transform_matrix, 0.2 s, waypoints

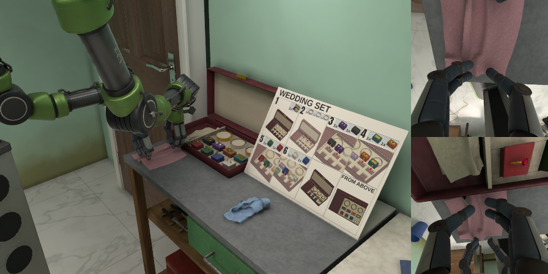R 560 -59 836, -9 2 -100, -40 -92 2, 17, tips 0 -17 143, 12 17 145, -12 17 145. L 452 -12 835, 9 -2 -100, -41 -91 -2, 23, tips 0 20 145, 12 -19 147, -12 -20 146. Camera -424 -798 1514, 75 46 -47, 51 -86 -4
right matrix: 0.911 -0.402 -0.095 0.560 -0.402 -0.915 0.021 -0.059 -0.095 0.019 -0.995 0.836; gripper: 0.017; thumb: 0.000 -0.017 0.143; index: 0.012 0.017 0.145; middle: -0.012 0.017 0.145
left matrix: 0.909 -0.406 0.094 0.452 -0.406 -0.914 -0.022 -0.012 0.095 -0.018 -0.995 0.835; gripper: 0.023; thumb: 0.000 0.020 0.145; index: 0.012 -0.019 0.147; middle: -0.012 -0.020 0.146

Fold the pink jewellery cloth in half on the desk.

right matrix: 0.911 -0.402 -0.096 0.560 -0.402 -0.915 0.019 -0.058 -0.095 0.021 -0.995 0.831; gripper: 0.024; thumb: 0.000 -0.021 0.145; index: 0.012 0.019 0.146; middle: -0.012 0.020 0.147
left matrix: 0.911 -0.401 0.093 0.452 -0.401 -0.916 -0.017 -0.012 0.092 -0.022 -0.996 0.830; thumb: 0.000 0.021 0.146; index: 0.012 -0.020 0.147
